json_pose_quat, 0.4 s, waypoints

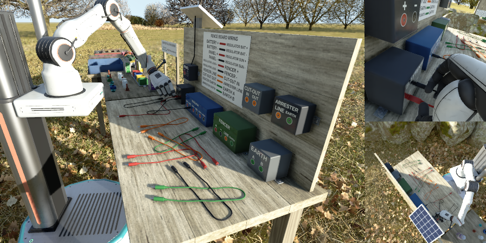R 559 400 40, 42 5 -91, 33 -94 10, 11, tips 24 45 154, 24 93 158, 9 62 106, -14 57 94, -30 56 85. Base. Camera 522 -999 495, 7 91 -42, 100 -7 0
{"arm": {"position": [0.559, 0.400, 0.040], "rotation": [0.015, 0.961, 0.174, 0.216], "gripper": 0.011, "thumb": [0.024, 0.045, 0.154], "index": [0.024, 0.093, 0.158], "middle": [0.009, 0.062, 0.106], "ring": [-0.014, 0.057, 0.094], "little": [-0.030, 0.056, 0.085]}, "base": [0.000, 0.000, 0.000]}

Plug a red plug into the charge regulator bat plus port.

{"arm": {"position": [0.480, 0.413, 0.101], "rotation": [-0.045, 0.906, 0.366, 0.208], "gripper": 0.008, "index": [0.025, 0.089, 0.157], "middle": [0.009, 0.062, 0.105], "little": [-0.029, 0.055, 0.085]}, "base": [0.000, 0.000, 0.001]}
